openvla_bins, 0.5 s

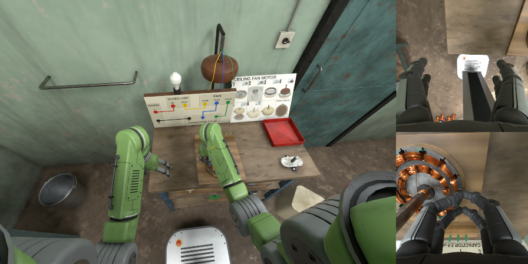R 48 136 828, -1 53 85, -99 8 -6, 0, tips 18 -3 144, 18 7 147, -18 6 147, -18 -5 147. L -196 177 665, 0 60 80, 99 -9 6, 126, tips 18 74 147, 18 -74 147, -18 -74 147, -18 74 147. Base. Camera 826, 0 -60 -80

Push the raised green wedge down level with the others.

122 106 116 126 114 108 26 128 116 131 128 146 133 128 146 133 128 110 133 128 127 129 128 128 128 255 128 128 128 128 128 128 128 128 128 128 128 128 128 128 128
